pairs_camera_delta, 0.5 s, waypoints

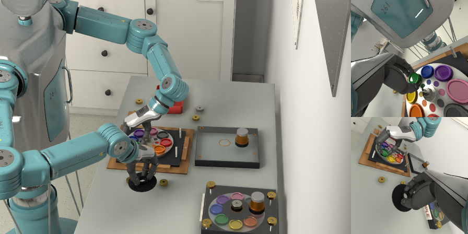R -93 168 1619, 1 82 57, 67 -42 61, 22, tips 15 29 124, 24 65 125, 6 66 125. L -125 81 1821, -9 86 50, 95 -8 31, 31, tips 15 -23 125, 24 -70 126, 7 -68 125. Base. Camera 1150, -1 -82 -57

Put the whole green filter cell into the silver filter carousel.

R: position x=+0 y=+0 z=+0 grip=-15 thumb thumb_x=+0 thumb_y=+5 thumb_z=-1 index index_x=-1 index_y=-3 index_z=-1 middle middle_x=+0 middle_y=-1 middle_z=+0 | L: position x=-1 y=+5 z=+3 rotation rx=-0.4 ry=-0.3 rz=+0.5 grip=-15 thumb thumb_x=+0 thumb_y=-4 thumb_z=-1 index index_x=+0 index_y=+2 index_z=+0 middle middle_x=+0 middle_y=+1 middle_z=-1 | base forward=+0 left=+0 turn_left=+0.0
